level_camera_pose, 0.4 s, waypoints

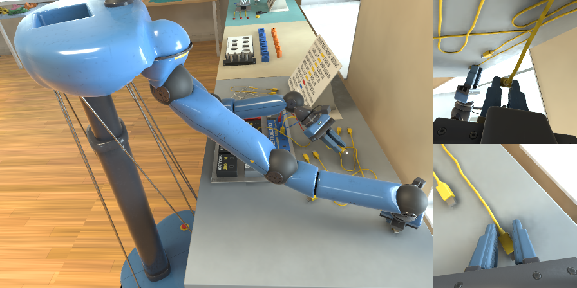R 476 787 599, 27 87 41, 83 0 -56, 25. L 366 681 841, 65 59 -49, 74 -34 58, 15. Base. Camera 807, -6 60 80, 100 9 0
R619697400527587541583500444025 L592670460565559451574466558015 B500500500

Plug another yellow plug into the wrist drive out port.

R607669408 L592670460565559451574466558000
